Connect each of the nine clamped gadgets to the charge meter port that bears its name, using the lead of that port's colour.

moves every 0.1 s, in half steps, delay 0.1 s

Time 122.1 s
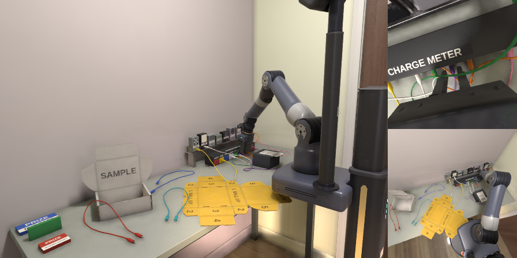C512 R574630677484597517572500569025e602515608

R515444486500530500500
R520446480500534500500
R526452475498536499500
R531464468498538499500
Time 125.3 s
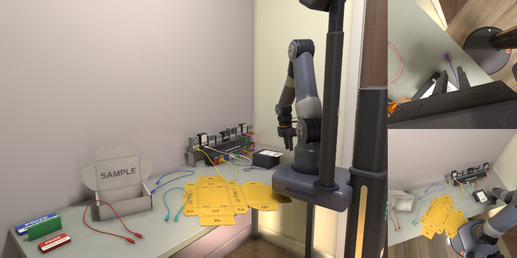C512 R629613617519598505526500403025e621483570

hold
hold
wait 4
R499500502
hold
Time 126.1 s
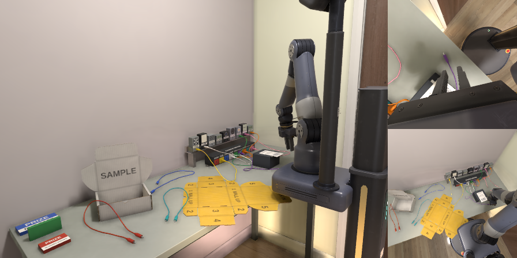C512 R629613617519598505526500403025e621483571

R500500500
hold
R503502500
R506516505499498502500
R512534511500494503500
R520552520499490504500
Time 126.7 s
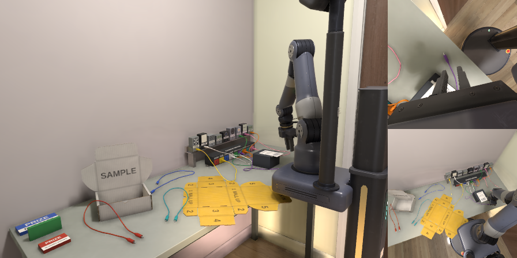C512 R629615618519598505527499404025e621484572

R523566522497486508500
R522574524498484509500
R519572519500486507500
R510558510499492504500
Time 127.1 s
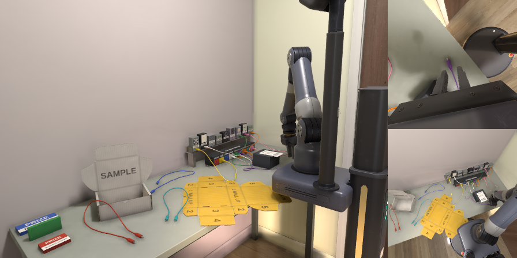C512 R634628622513599505536500407025e625492587

R504542505499496502500
R500530500
R501520498
R501510498
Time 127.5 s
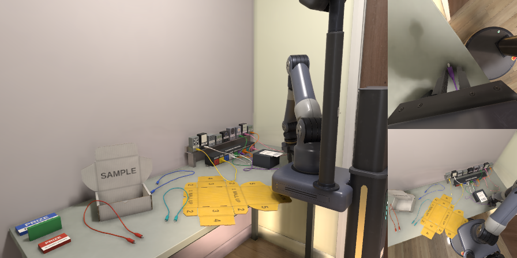C512 R635639624511599504540500408025e627499597

hold
hold
R500504500500500500475
hold
hold
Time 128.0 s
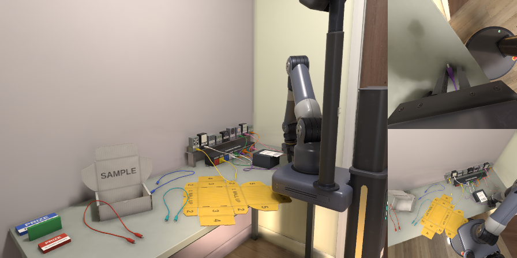C512 R635640624511599504540500408024e627500598

hold
hold
hold
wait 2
R500484497
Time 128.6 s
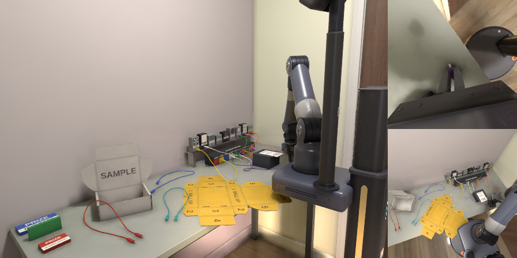C512 R635640624511599504540500408010e627500598

R495464494500498500500
R481454479500488500500
R465456460501478498500
R449466445501472498500
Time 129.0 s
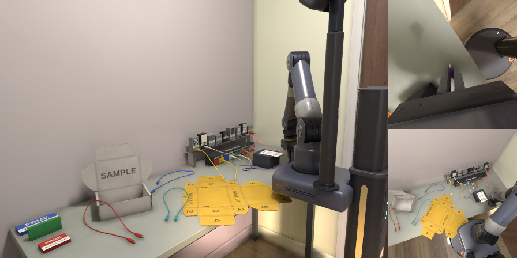C512 R631631619511599506547500412010e624493589

R438474439500466500500
R433474446499464502500
R432472455500464500500
R430470466500464500500
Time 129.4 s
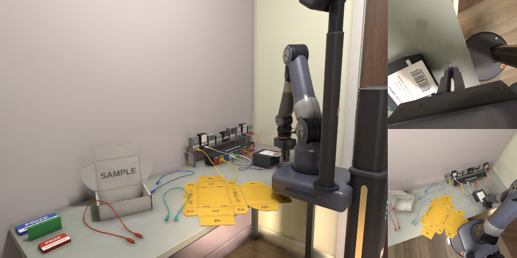C512 R619626609510599509566500425010e618488580

R431468476499464502500
R431468489499464502500
R430470503500464500500
R431472516500464500500
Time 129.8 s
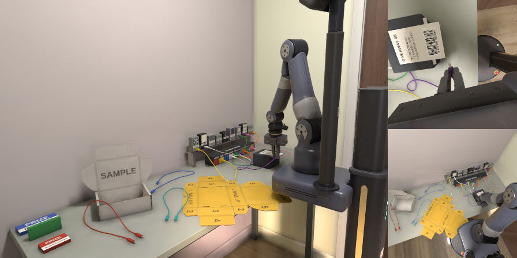C512 R604619605508599511584500446010e612483569

R437474525500464500500
R441476533500464500500
R443478540500464503500
R445480544500464503500
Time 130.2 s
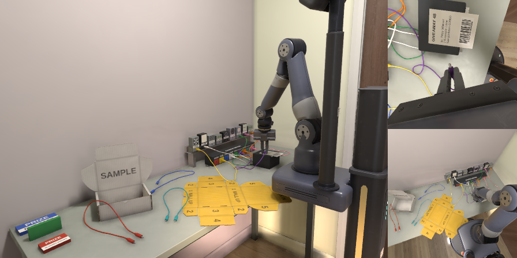C512 R588613612504599513597500474010e608483566

R447482545500464500500
R447484548500464500500
R449488552502464501500
R451490553502464501500
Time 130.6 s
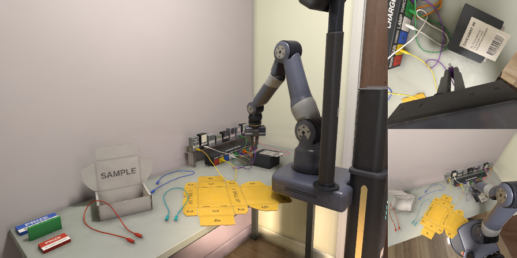C512 R577610623500599514600500501010e604485570

R453494554502464501500
R452498559502462501500
R453500560502464501500
R454502563502464501500
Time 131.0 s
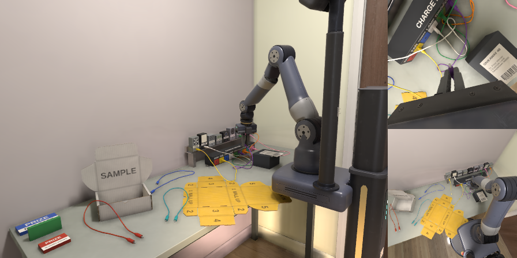C512 R566609636496599514596500528010e599490577

R455506564502464501500
R455508568502464501500
R452510572503464500500
R451510573502464501500
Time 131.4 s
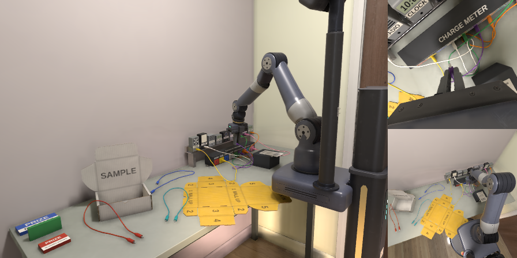C512 R557611648492599513586500550010e595496585

R449510572502466501500
R453508564502472501500
R456508552502480501500
R466506540
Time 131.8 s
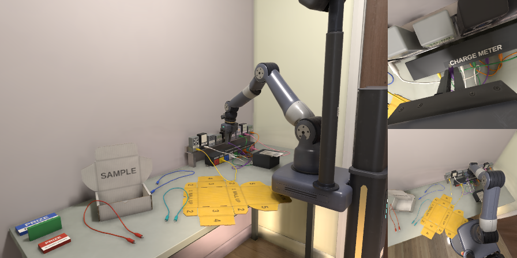C512 R546613663489599511573500569010e589507595

R475504527500496500500
R488502513
hold
R501498498
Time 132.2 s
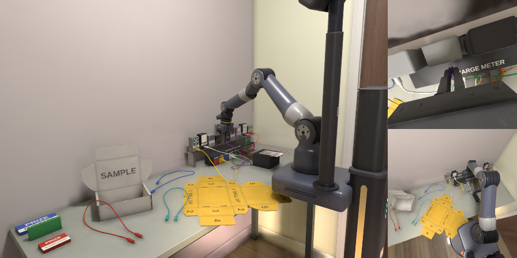C512 R542614669489599510570500571010e586513600

hold
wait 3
R504496498
hold
hold
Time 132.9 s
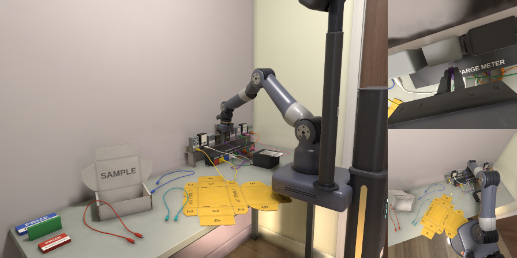C512 R542614668489599511570500571010e586513600

hold
R496500505
R491500508
R491500508
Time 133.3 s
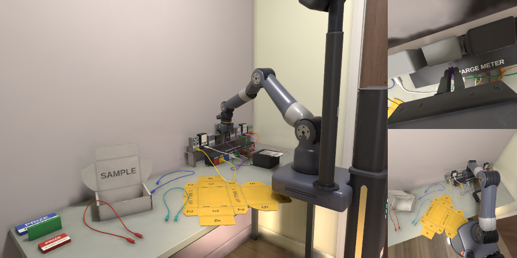C512 R541614669489599511570500571010e586514600

R494498508
R494498508
R491498508
R487498511
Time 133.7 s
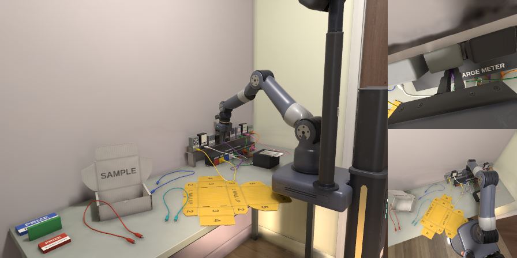C512 R540614671489599510570500571010e585516601

R484498515
R481498519
R480498520
R483498517
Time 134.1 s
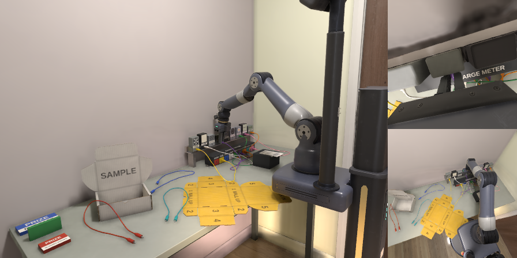C512 R539614672491599509570500571010e584518602

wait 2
R483500517
R485502514
R494502505
R502502497
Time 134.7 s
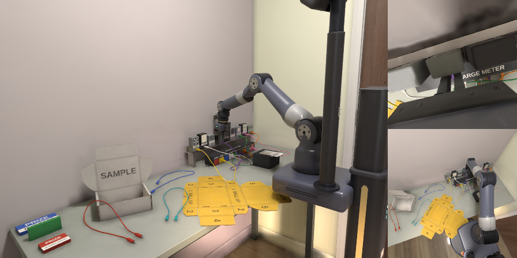C512 R539614672492599508571500571010e583519603

R504500495
R504500495
hold
hold
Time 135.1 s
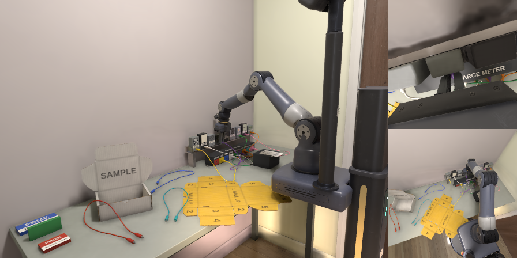C512 R539614672489599511570500571010e584517602

R504500495500500500515
hold
hold
hold
